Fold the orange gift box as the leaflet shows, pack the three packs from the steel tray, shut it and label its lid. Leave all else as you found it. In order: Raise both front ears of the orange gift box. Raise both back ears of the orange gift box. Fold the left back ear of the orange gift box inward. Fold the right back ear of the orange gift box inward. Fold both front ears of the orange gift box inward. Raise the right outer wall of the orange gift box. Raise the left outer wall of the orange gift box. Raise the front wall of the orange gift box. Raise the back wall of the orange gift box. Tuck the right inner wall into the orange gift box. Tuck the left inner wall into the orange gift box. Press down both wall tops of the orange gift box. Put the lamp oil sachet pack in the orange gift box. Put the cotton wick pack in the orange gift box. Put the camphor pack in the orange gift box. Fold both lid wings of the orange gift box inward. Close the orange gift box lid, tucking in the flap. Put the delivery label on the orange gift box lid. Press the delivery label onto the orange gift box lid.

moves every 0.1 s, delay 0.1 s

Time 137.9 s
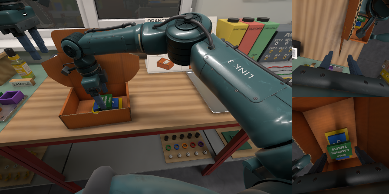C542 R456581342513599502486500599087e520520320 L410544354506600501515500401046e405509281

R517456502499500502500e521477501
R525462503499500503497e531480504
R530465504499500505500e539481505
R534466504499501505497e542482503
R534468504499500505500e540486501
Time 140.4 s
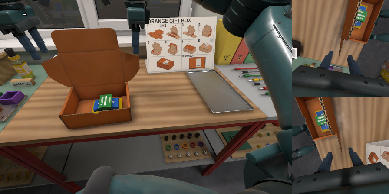C542 R488542365495600499486500599047e550505322 L410544354506600501515500401046e405509282

R499513493506502501493 L500514494506498502493
R500517494 L500518495505499501500
R500520498502501501494 L501520499502500500492
R500522501 L500521501
R500520501500500500467 L499519501500500500467
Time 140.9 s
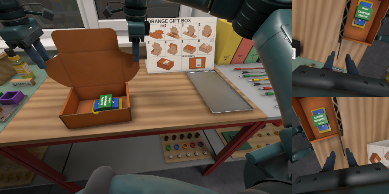C542 R488551363494600506488493599033e555507323 L410553353504600507516506401033e395512276

R500511500 L499512500
R500504500
hold
hold
hold
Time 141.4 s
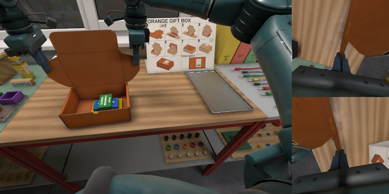C542 R488555363494600506488494599002e556509324 L410557353504600507516506401003e394515276

R500500499500502500500 L500500500500498500500
R500500496500511501500e502494498 L501500496500489499500
R500500492499520501500 L503500492499479499500
R499500490499525501500 L504500491499475498500
R498500490499525501500 L505500491499474498500
